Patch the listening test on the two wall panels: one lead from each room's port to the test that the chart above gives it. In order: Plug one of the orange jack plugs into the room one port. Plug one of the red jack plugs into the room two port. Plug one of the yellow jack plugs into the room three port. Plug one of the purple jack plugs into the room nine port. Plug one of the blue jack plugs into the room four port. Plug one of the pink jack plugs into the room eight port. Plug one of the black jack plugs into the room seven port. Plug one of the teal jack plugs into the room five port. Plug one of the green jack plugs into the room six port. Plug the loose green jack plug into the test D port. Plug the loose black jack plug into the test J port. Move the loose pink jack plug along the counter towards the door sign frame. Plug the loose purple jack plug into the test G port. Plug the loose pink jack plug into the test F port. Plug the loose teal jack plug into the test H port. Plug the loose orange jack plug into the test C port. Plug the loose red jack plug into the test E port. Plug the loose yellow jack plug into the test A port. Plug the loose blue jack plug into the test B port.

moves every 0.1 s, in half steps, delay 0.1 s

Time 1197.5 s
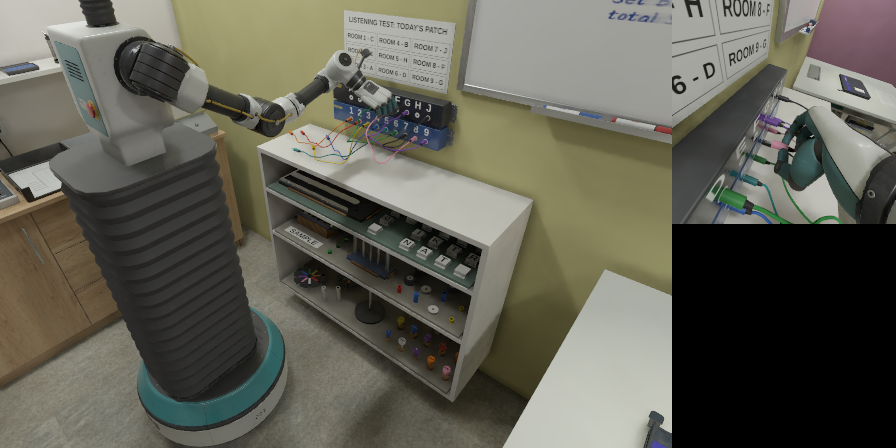C535 R540628578534591524574490433000t517535606i519555608m506545563r490543556l478542551e447607531

R507498509
R505496507
R503494506
R501494504
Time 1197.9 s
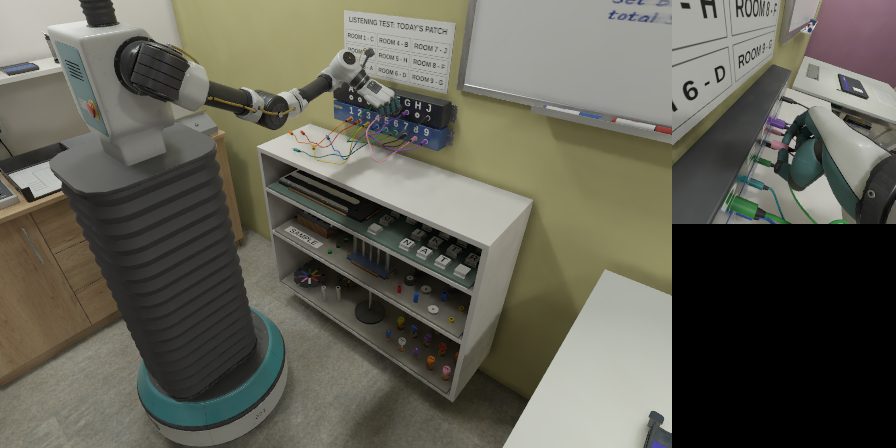C535 R543628580534591522573489432000t517535606i519555608m506545563r490543556l478542551e449602533

R499496504
hold
hold
hold
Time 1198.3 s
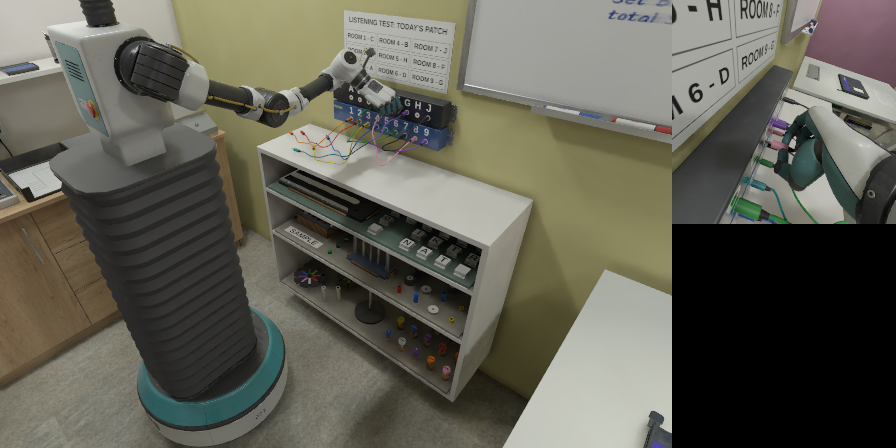C535 R543628581534591522573490432000t517535606i519555608m506545563r490543556l478542551e450601534

hold
R496496501500502500500t504523486i506478482
hold
R498494502
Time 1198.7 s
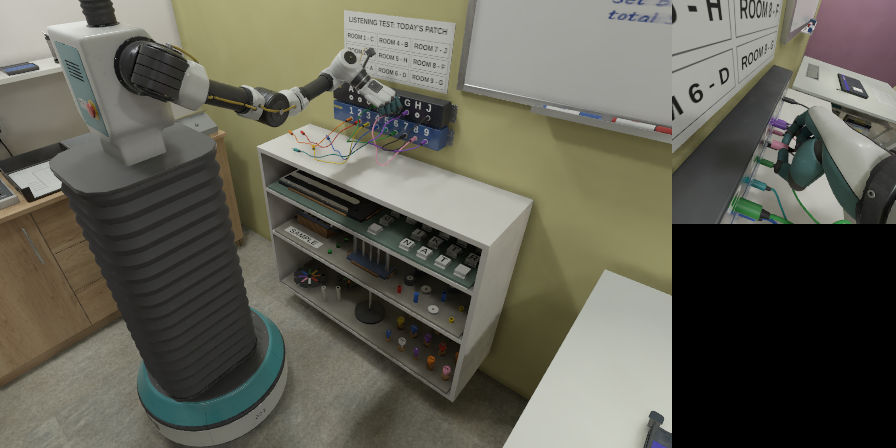C535 R543628581534591522572490432000t517535606i519555608m506545563r490543556l478542551e450601534

Rt504523485
R499494504
R501494508
R503494510
